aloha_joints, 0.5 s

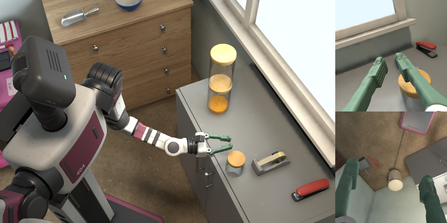R joints 16 138 112 -39 88 -161, 270 -288 547, 0 0 -100, 0 100 0, 100. L joints -12 8 83 -112 -28 -54, 448 344 178, 88 48 -5, 48 -88 2, 15. Torso joints 888. Camera 572 -332 1356, -27 50 -82, 91 40 -6
[-0.213, 0.134, 1.455, -1.955, -0.490, -0.942, 0.15, 0.278, 2.417, 1.961, -0.684, 1.536, -2.807, 1.00, 0.888]

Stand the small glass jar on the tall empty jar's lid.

[-0.218, 0.100, 1.296, -2.382, -0.560, -0.555, 0.77, 0.280, 2.415, 1.961, -0.685, 1.537, -2.805, 1.00, 0.888]
